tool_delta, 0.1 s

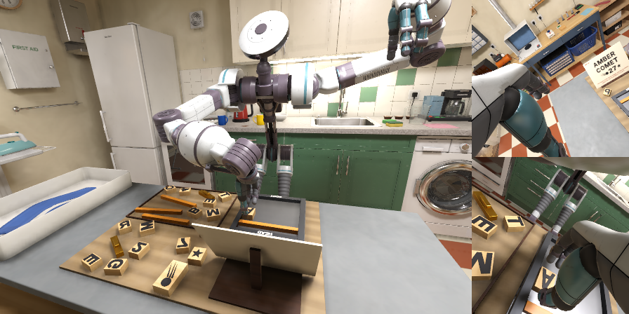R 21 407 680, 0 100 3, 30 -3 95, 52, tips 21 22 153, 30 94 155, 6 94 155. L 444 -59 646, 0 100 0, 31 0 95, 119, tips 21 14 152, 30 -130 154, 6 -130 154. Base. Camera 1288, -2 32 95, 100 5 0

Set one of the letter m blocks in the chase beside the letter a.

R507497484500500493501t500500500i500500500m500500500 L500500500 B500500500
